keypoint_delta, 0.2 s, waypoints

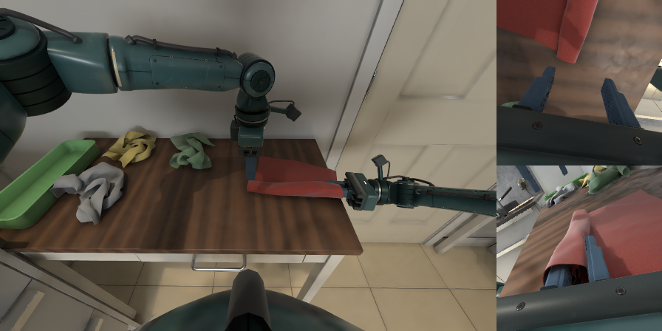R 198 401 357, -99 6 15, 16 23 96, 18. L 9 319 359, 0 100 1, -8 1 -100, 60. Base. Head 0 42. Camera 1280, 0 67 74, 100 0 0

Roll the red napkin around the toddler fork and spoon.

R501501500502496514502502500 L500501500500499495500499504 B500500500
